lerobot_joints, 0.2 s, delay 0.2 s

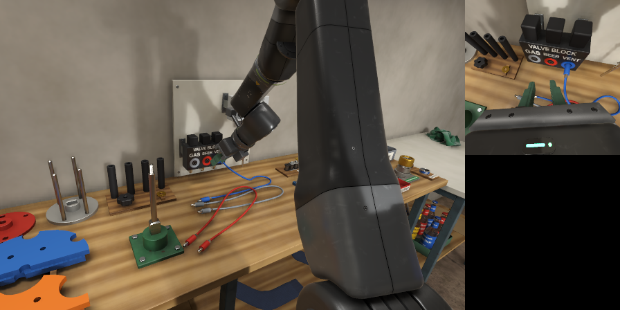R joints 13 40 82 50 31 -74, 673 -92 1019, 62 26 -74, 39 -92 1, 30. Torso joints 520. Camera -17 212 1360, 82 -42 -39, -43 -90 7
{"j1.pos": 12.7, "j2.pos": 40.5, "j3.pos": 81.6, "j4.pos": 49.9, "j5.pos": 30.8, "j6.pos": -73.7, "grip.pos": 27, "t1.pos": 520.0}

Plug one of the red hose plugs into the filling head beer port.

{"j1.pos": 13.7, "j2.pos": 40.3, "j3.pos": 81.2, "j4.pos": 48.6, "j5.pos": 44.0, "j6.pos": -86.4, "grip.pos": 27, "t1.pos": 520.0}
